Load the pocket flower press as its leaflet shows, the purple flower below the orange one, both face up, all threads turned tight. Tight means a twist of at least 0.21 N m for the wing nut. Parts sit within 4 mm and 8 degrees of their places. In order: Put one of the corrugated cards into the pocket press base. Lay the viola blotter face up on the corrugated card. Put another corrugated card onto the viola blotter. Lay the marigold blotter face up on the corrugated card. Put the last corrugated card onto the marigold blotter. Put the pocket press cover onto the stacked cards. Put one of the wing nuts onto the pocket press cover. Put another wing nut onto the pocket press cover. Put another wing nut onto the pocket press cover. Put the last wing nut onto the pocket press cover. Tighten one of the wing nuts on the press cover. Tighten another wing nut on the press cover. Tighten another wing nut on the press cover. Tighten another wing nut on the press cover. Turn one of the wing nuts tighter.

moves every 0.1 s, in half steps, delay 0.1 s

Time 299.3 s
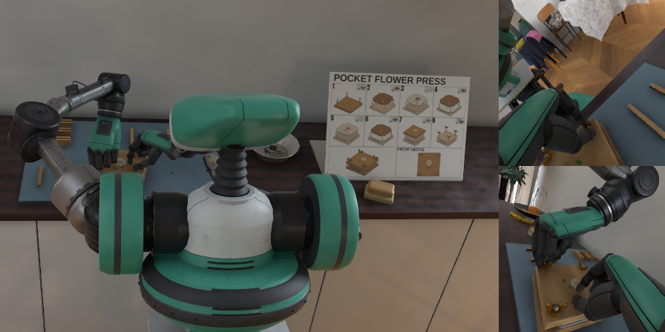C536 R461776613450587502429458556000t516538623i516558625m506544575r490540566l478539559e548788544 L439775603501600500505500600000t524462623i516441626m507456566r490458559l478460554e415715553

L491500502499466502500t491510501i499493500r500500504l501502503
L493496502500466500500t492506501i500496500r500500504l501502503
L493490502500478500500t492512501i499491500m500500502r500500502l500500502
Rt493479503 L498482501t494510500i500492499m500500502r500500502l500500502
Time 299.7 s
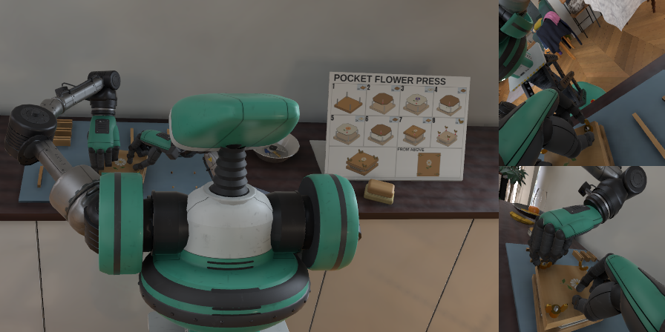C536 R461776613450587502429458556000t515537624i516558625m506544575r490540566l478539559e548788544 L438774603501600499482501598008t517470624i515436626m506456571r490459564l479462558e413716552

L499474502m500500502e501484498
L499472502t501501500i500498500m500500502r500501501l500500501
L499482504i500501501r500501501
Rt493479503 Lt502498500
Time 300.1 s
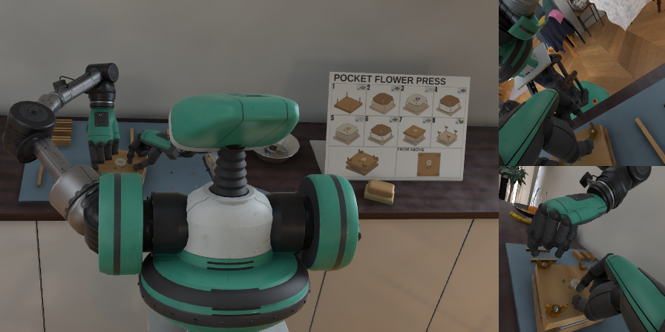C536 R461776613450587502429458556000t515537624i516558625m506544575r490540566l478539559e548788545 L438768602500600499481501598019t514477624i515429625m506456574r490459565l478462559e413713551

Li500502500
R501522502 Lt501499500
hold
Lt501498500i500502500
L499498502500494500500t500496499i500505499
L499496502500486500500t500499500i500501500
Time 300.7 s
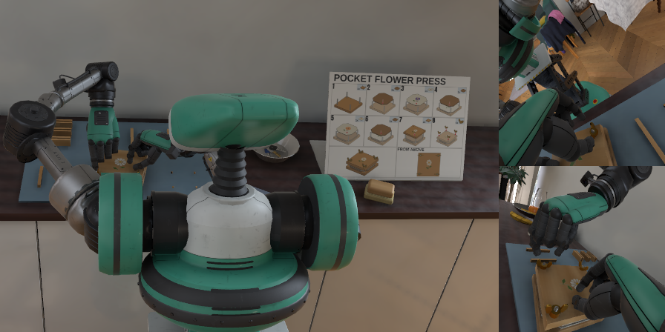C536 R461776613451587502429458556000t515537624i516558625m506544575r490540566l478539559e548788545 L438768603500600499481501598016t515475624i515431625m506456574r490460566l478462559e413713551

L498496501500476500500
L498500501500468500500
L499502502500464500500
L501502502500464500500e487498486
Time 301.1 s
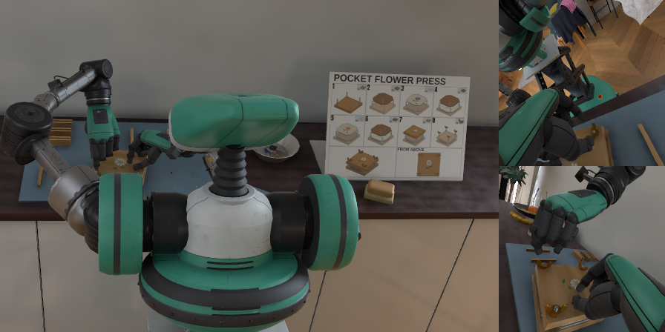C536 R461776613450587502429458556000t515537624i516558625m506544575r490540566l478539559e548788545 L438768603500600499465501594015t515474624i516432625m506456574r490460566l478462559e411714550

L499502502500464500500
L499502502500464500500
L498502501500462500500
L499504502500462500500
